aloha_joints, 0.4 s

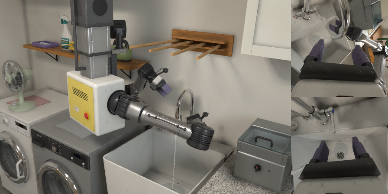R joints 66 74 -86 122 -127 40 -135, 491 -312 975, 59 32 -74, 32 -93 -15, 67. L joints 67 -1 -53 121 -131 97 -102, 391 -144 1210, 39 -65 -65, -43 -75 50, 79. Torso joints 533. Base. Camera -752 -1268 1766, 62 71 -35, 76 -65 2
[1.177, -0.020, -0.931, 2.116, -2.290, 1.687, -1.777, 0.84, 1.156, 1.300, -1.494, 2.132, -2.213, 0.691, -2.353, 0.72, 0.533, 0.000, 0.000, 0.000]

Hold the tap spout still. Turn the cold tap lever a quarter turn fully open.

[1.177, 0.002, -0.917, 2.171, -2.265, 1.718, -1.750, 0.85, 1.172, 1.343, -1.490, 2.143, -2.153, 0.684, -2.407, 0.72, 0.533, 0.000, 0.000, 0.000]
